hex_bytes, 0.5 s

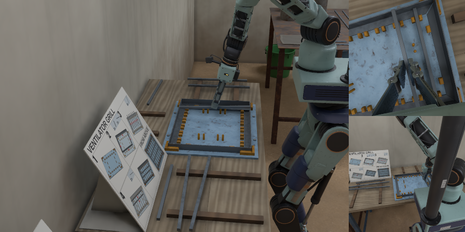R 156 798 1717, -27 96 4, 13 0 99, 9. Base. Camera 860, -1 45 90, 100 2 0

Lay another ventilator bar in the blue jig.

7E6802888800800800FFF800800800
